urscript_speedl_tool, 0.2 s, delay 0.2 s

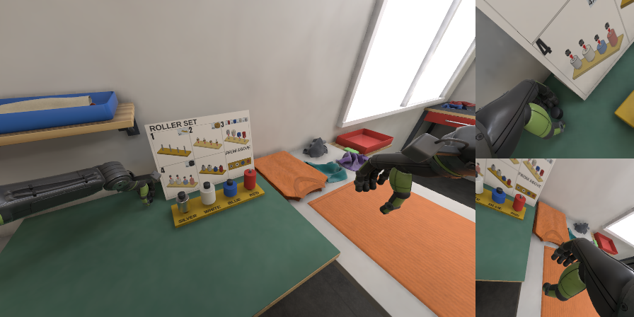R 300 263 267, 0 100 -1, -8 1 100, 49, tips 14 15 124, 21 79 125, 4 79 125, -13 80 122, -28 81 110. L -349 477 474, 0 100 0, 15 1 -99, 33, tips 15 -23 124, 21 -71 125, 4 -71 125, -13 -71 122, -27 -74 109. Base. Head 0 32. Camera 494, 0 52 85, 100 0 0

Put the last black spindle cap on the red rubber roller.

speedl(in_tool([0.000, 0.000, 0.000, 0.00, 0.00, 0.00]), a=5) # right
rq_move(123) # right
set_thumb([0.000, 0.000, 0.000]) # right
set_index([0.000, 0.000, 0.000]) # right
set_middle([0.000, 0.000, 0.000]) # right
set_ring([0.000, 0.000, 0.000]) # right
set_little([0.000, 0.000, 0.000]) # right
speedl(in_tool([0.000, 0.000, 0.000, 0.00, 0.00, 0.00]), a=5) # left
rq_move(204) # left
set_thumb([0.000, -0.013, 0.000]) # left
set_index([0.000, 0.016, 0.000]) # left
set_middle([0.000, 0.016, 0.000]) # left
set_ring([0.000, 0.016, 0.000]) # left
set_little([0.000, 0.018, 0.000]) # left
set_base([0.000, 0.000, 0.00])
set_head([0.00, 0.00])
